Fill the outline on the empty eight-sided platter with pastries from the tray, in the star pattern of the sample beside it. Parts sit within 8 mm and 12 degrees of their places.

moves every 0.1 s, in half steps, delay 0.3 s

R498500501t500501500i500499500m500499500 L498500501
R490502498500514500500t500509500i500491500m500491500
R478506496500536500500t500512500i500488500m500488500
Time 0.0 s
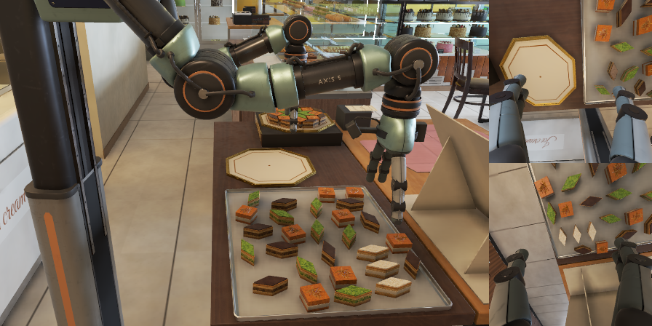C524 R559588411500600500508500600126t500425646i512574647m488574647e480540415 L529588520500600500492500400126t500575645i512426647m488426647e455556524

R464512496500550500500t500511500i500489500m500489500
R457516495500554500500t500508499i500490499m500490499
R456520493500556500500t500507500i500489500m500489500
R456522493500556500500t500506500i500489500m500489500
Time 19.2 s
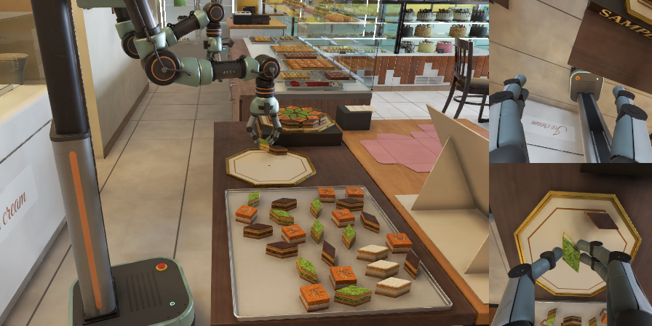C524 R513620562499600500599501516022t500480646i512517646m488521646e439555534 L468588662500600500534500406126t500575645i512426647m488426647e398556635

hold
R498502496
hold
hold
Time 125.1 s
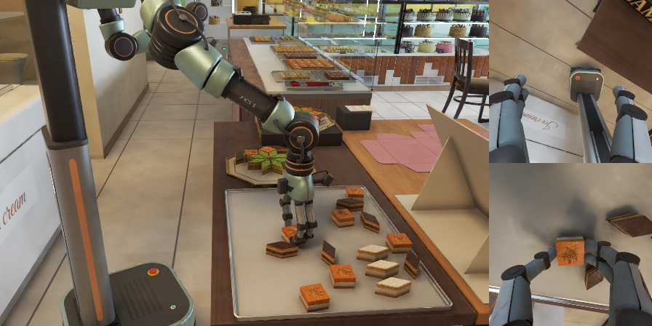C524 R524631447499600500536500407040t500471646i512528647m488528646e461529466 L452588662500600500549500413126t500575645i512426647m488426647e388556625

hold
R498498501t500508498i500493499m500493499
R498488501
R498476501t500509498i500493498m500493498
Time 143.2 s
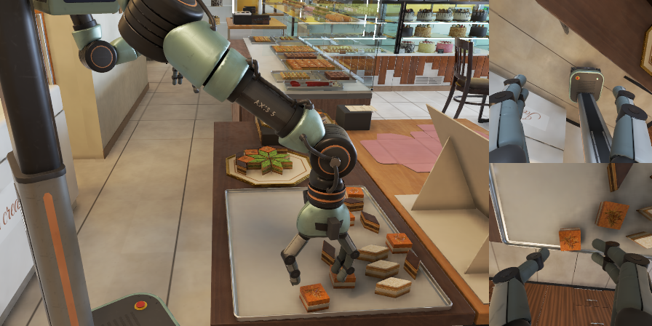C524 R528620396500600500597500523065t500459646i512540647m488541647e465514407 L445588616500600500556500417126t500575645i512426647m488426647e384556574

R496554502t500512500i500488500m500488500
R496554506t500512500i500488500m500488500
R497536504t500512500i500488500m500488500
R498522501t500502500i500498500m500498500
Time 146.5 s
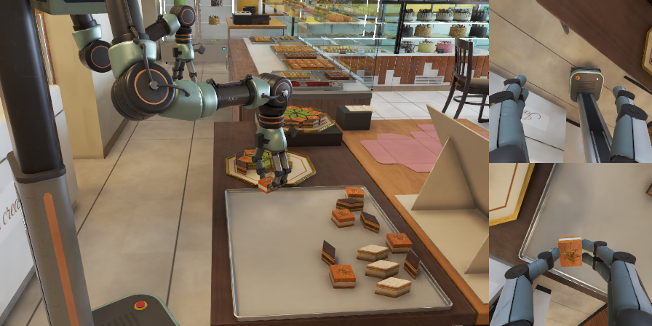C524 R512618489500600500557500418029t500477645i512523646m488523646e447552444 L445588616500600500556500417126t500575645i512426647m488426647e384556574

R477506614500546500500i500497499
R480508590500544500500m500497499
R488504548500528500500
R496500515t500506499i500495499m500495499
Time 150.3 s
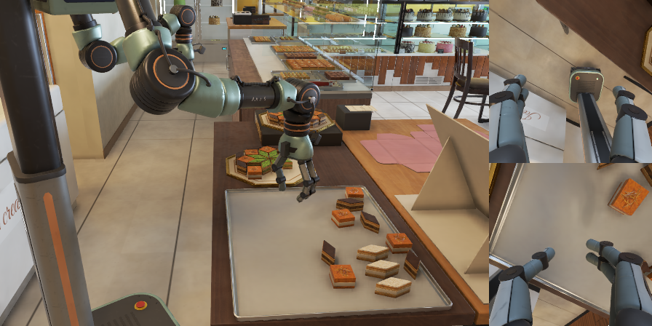C524 R526618472500600500568500427047t500467646i512532647m488532647e459542431 L445588616500600500556500417126t500575645i512426647m488426647e384556574

R540504393499458498500
R531506415499462498500
R517504449499474498500
R504502485
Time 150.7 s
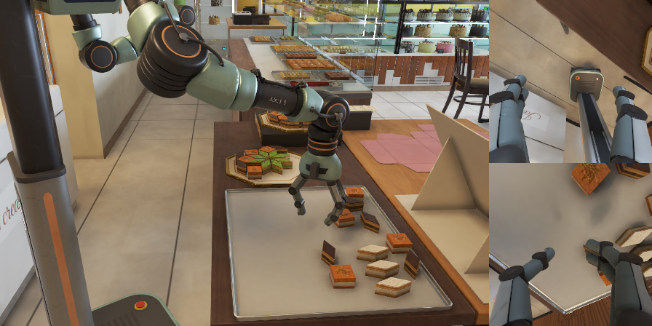C524 R537619442500600500589501455047t500467646i512532647m488532647e466531421 L445588616500600500556500417126t500575645i512426647m488426647e384556574

hold
R498500501
hold
R497504499t500505500i500496500m500496500
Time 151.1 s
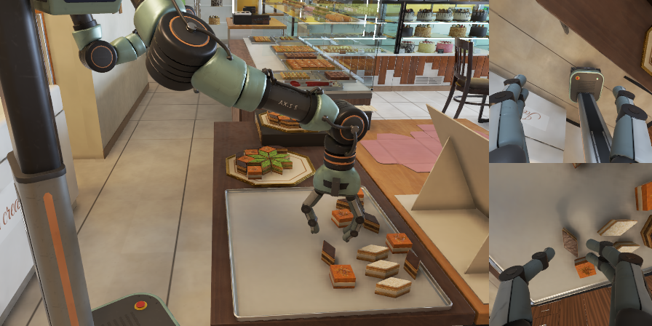C524 R541619430500600501596500472047t500467646i512532647m488532647e469528420 L445588616500600500556500417126t500575645i512426647m488426647e384556574

R498528501t500513500i500488500m500488500
R498550501500498500500m500488500
R497550504t500504499i500498500m500497500
R498534501498500501500t500507498i500495499m500495499
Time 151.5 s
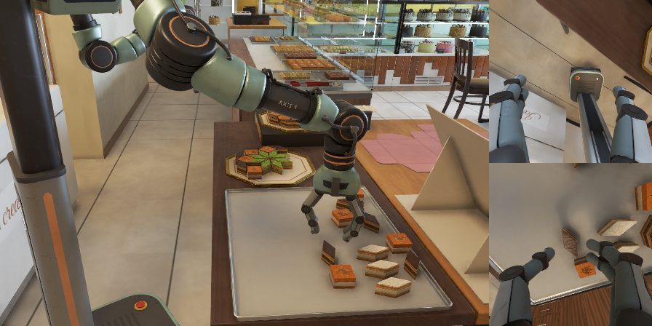C524 R541620430500600500596500472046t500468646i512531647m488531647e469529421 L445588616500600500556500417126t500575645i512426647m488426647e384556574

R498522501t500502500i500499500m500499500
R497512499t500506499i500495499m500495499
Rt500508498i500494499m500493498
Rt500509496i500494498m500491497
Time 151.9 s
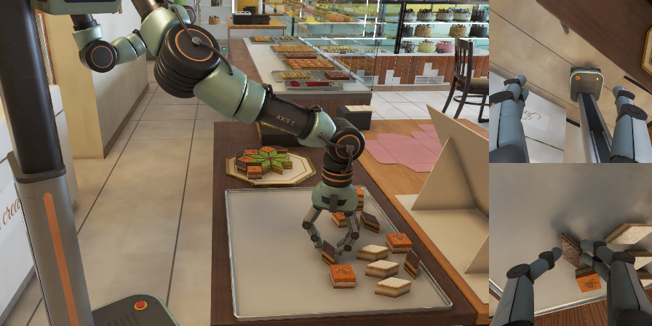C524 R541629431500600500596500473027t500478645i512523646m488522647e471534428 L445588617500600500556500417126t500575645i512426647m488426647e384556574

Rt500507498i500496499m500492498
R500498500t500505499
R500490500t500504499i500500501m500493498
R498476501t500503499i500501501m500494499
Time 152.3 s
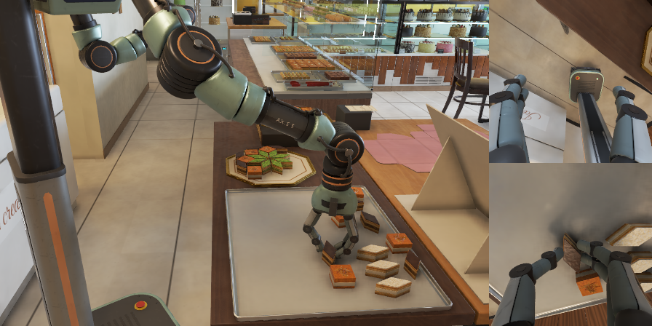C524 R541631431500600500596500473019t500482645i512516645m488522647e471535430 L445588616500600500556500417126t500575645i512426647m488426647e384556574

R496458502t500502499i500502500m500495499
R494448510500504500500t500501499i500502500m500496499
R483456542500530500500t500501500i500503500
R470476578502558499500t500501500i500502501
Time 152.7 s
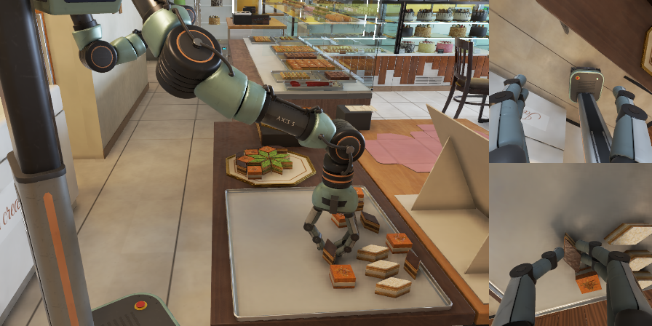C524 R541628431500600500596500473019t500482645i512516646m488522647e471534428 L445588616500600500556500417126t500575645i512426647m488426647e384556574

R459488606500572500500t500503500i500500501m500495499
R453490622500576500500t500504499i500499500
R453492624500574500500
R453496624500574500500t500503499m500496499
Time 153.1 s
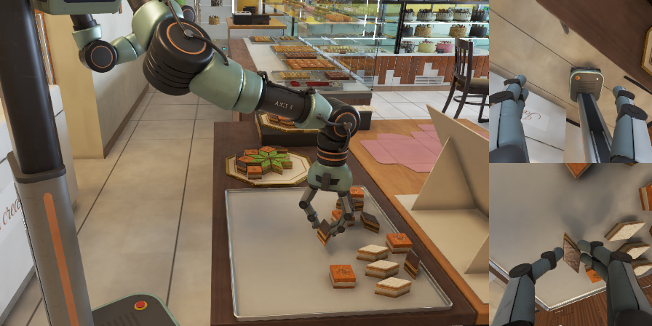C524 R538620439500600500588500453022t500481645i512518646m488521647e467531422 L445588616500600500556500417126t500575645i512426647m488426647e384556574

R453496624500576500500t500502499i500501500
R453498626502576499500t500501499m500497499
R453500626503574501500
R454502623501574502500t500501500
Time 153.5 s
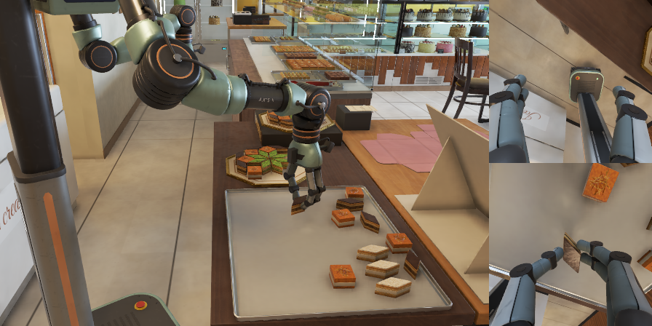C524 R529619466500600499551499414021t500482645i512517646m488522647e460541430 L445588617500600500556500417126t500575645i512426647m488426647e384556574

R452504627500576500500t500503499m500495499
R452504623500574500500t500505499i500499500
R458506608500574500500
R465510587500568500500t500504499
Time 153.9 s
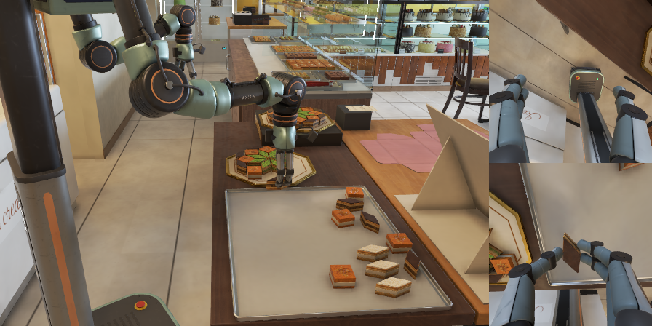C524 R520619492500600500498500400022t500481645i512518646m488521647e453552450 L445588616500600500556500417126t500575645i512426647m488426647e384556574

R479506553500544500500t500502499
R494502514500516500500i500501500m500496499
R499500498t500501500
Rt500501500m500497499
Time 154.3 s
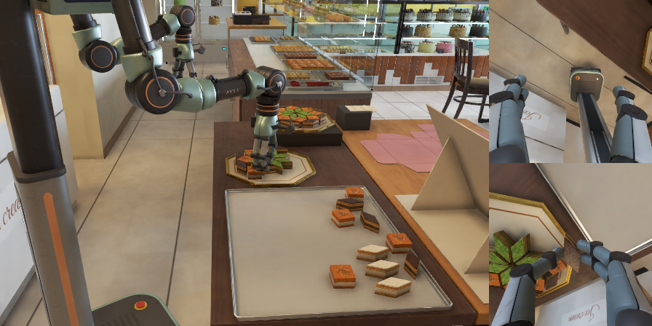C524 R511620516500600500447500415020t500482645i512518646m488522647e445557472 L445588617500600500556500417126t500575645i512426647m488426647e384556574

R499504498
R501522497500498500500
R501540497i500501500
R501540497500498500500
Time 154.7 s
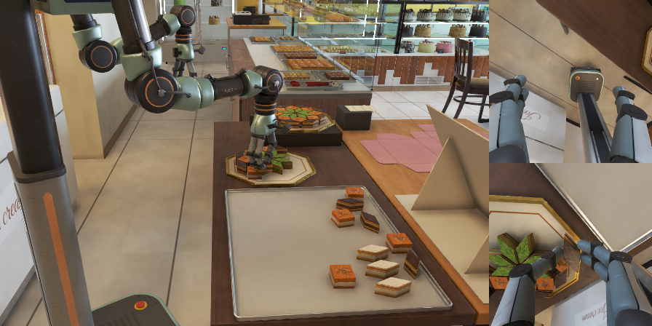C524 R510620518500600500441500419022t500481645i512518646m488521647e444557475 L445588616500600500556500417126t500575645i512426647m488426647e384556574

R500532500
R497520513
R495510525t500502499
R496504531i500499500m500496499
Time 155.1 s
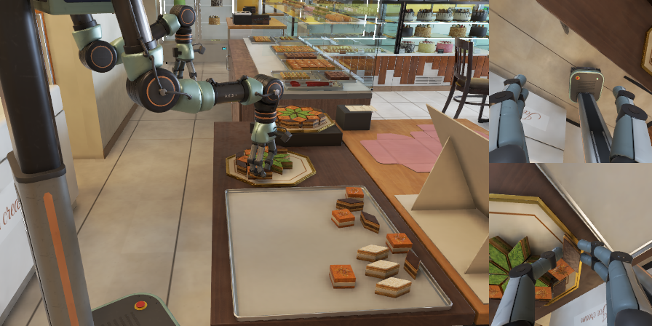C524 R511627518500600500442500419022t500481646i512519646m488521647e445557475 L445588617500600500556500417126t500575645i512426647m488426647e384556574

R496502529
R497502521t500503499
R498500514t500504499i500499500m500495499
R498502501
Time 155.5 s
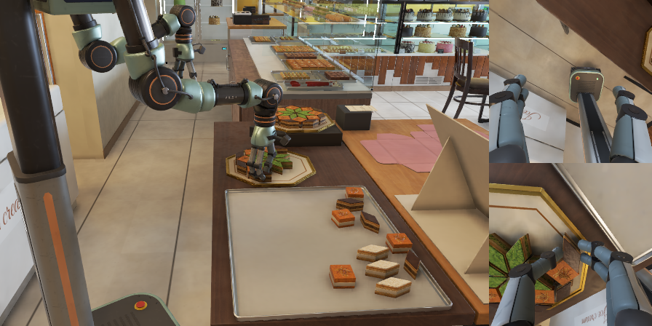C524 R511630522500600500442500418022t500481646i512519646m488521647e446556479 L445588617500600500556500417126t500575645i512426647m488426647e384556574

R498504492
R499502489t500502499m500496499
Ri500501500
Rt500501500m500497499
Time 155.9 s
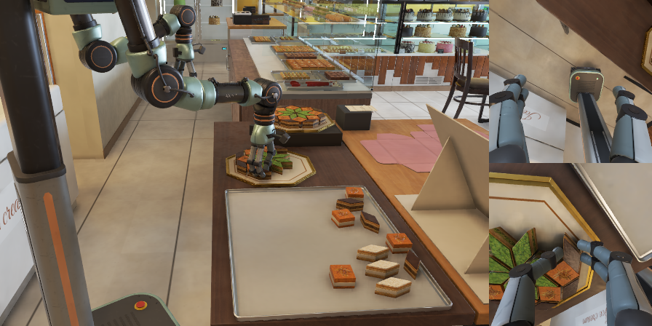C524 R511630526500600500442500418021t500481645i512518646m488521647e446556482 L445588617500600500556500417126t500575645i512426647m488426647e384556574

hold
hold
Rt500501500m500499500
R497500499t500500499m500501500
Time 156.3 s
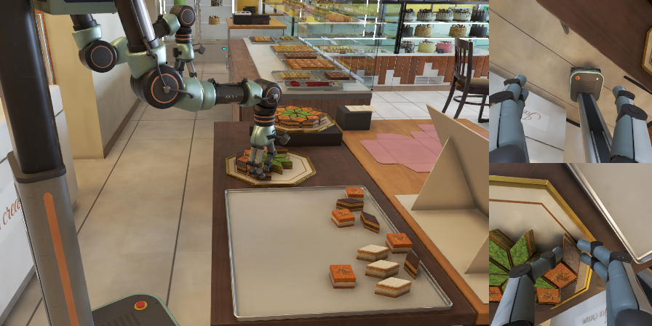C524 R511630525500600500442500418022t500481645i512518646m488521647e446556481 L445588617500600500556500417126t500575645i512426647m488426647e384556574

R497490499t500498499i500502500m500503500
R497478499t500497500i500504500m500504500
R499464498t500495500i500505500m500504500
R498458487t500488500i500512500m500511499
R499464453500494500500t500481500i500518500m500517499
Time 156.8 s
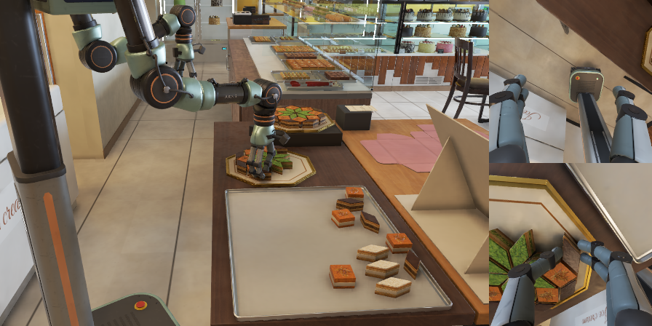C524 R510630524500600500442500418024t500480645i512519646m488522647e446556481 L445588617500600500556500417126t500575645i512426647m488426647e384556574

R496478415500490500500m500514499
R496486384500488500500i500510500m500508500
R495488369500488500500m500503500
R496490366500486500500
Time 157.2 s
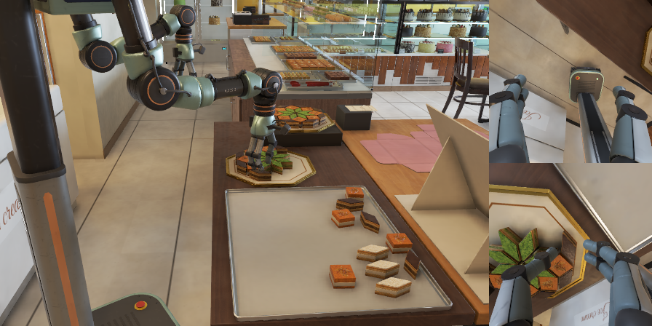C524 R510622521500600500443500418045t500468645i512530646m488532647e444557477 L445588617500600500556500417126t500575645i512426647m488426647e384556574

R496494368500486500500
R496496368500488500500
R495496364500488500500
R494496367501488502500
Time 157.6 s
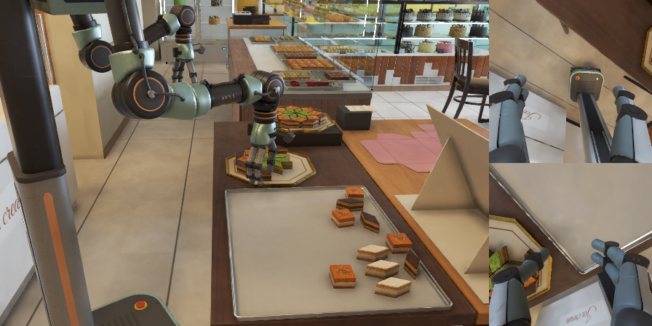C524 R509619494500600500451500413064t500459645i512539646m488540646e444554449 L445588616500600500556500417126t500575645i512426647m488426647e384556574

R495498364501488502500
R496502366500488500500
R496504368500488500500
R496504386500488500500
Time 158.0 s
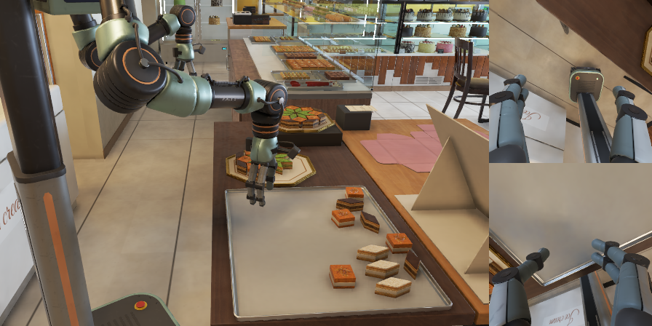C524 R508618465500600500460500408064t500459645i512540646m488540646e448537418 L445588616500600500556500417126t500575645i512426647m488426647e384556574

R497506405500488500500
R499504445
R499502480
hold
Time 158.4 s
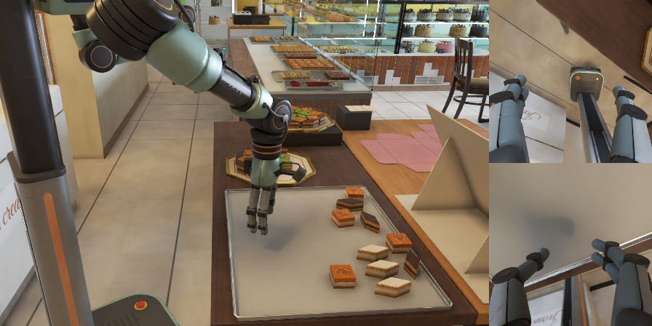C524 R507619438500600500468500405064t500459645i512540646m488540646e457511402 L445588616500600500556500417126t500575645i512426647m488426647e384556574

hold
hold
hold
hold
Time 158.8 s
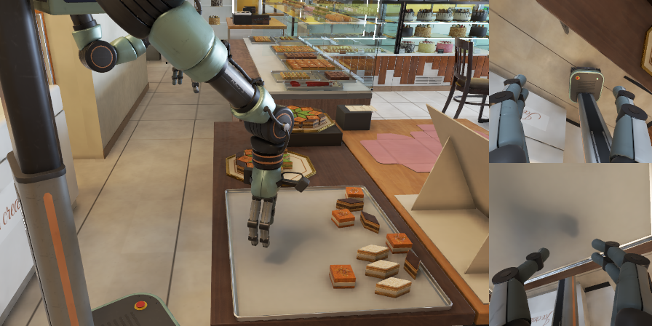C524 R507620431500600500471500404064t500459645i512540646m488540646e459505400 L445588616500600500556500417126t500575645i512426647m488426647e384556574

R496500502
hold
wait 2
B499497502
B495489508
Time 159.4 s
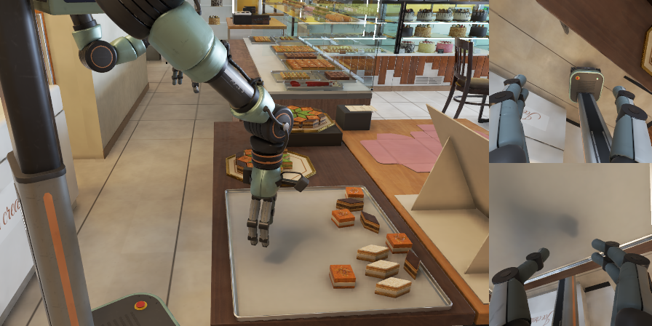C524 R506620431500600500471500404064t500459645i512540646m488540646e459506400 L445588616500600500556500417126t500575645i512426647m488426647e384556574

B489478517
B484467526
B480457533
B477449539
B475444543
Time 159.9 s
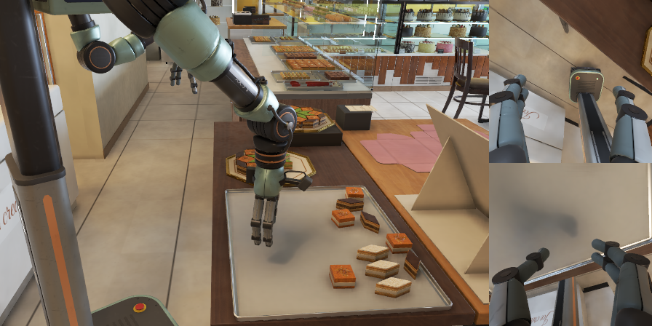C524 R509619431500600500473500404064t500459645i512540646m488540646e463506397 L443588614500600499558500418126t500575645i512426647m488426647e383556569

B474442545
B474441546
B476444543
B478451538
